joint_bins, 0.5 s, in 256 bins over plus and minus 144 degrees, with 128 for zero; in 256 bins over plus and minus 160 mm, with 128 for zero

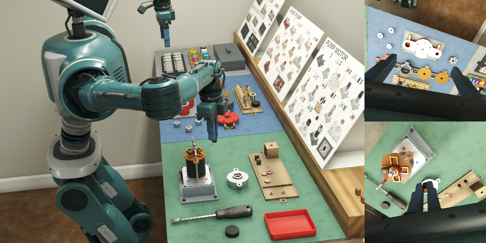R joints 111 56 -111 121 98 -81 96, 388 -227 163, 1 0 -100, 56 83 0, 9. L joints 0 116 18 120 -59 91 -146, 327 349 302, 0 0 -100, 0 100 0, 110. Torso joints 428. Base. Camera 153 -1460 845, 10 89 -45, 98 -15 -8

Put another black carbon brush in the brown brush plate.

135 135 128 140 132 125 145 16 128 128 128 128 128 128 128 255 127 128 128 128
